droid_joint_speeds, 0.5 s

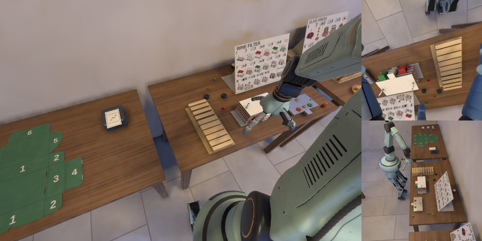R joints 32 10 124 4 42 -89, 325 -201 231, 0 0 -100, 57 82 0, 142, tips 0 -109 127, 96 55 129, -94 54 130. Torso joints 314. Base. Head -10 56. Camera 39 195 754, 55 -10 -83, -17 -98 0

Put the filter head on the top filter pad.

[0.02, 0.02, -0.02, 0.01, 0.01, -0.03, 0.00, 0.000, 0.000, 0.000, 0.000, 0.000, 0.000, 0.000, 0.000, 0.000, 0.000, 0.009, -0.033, 0.025, 0.00, 0.00]
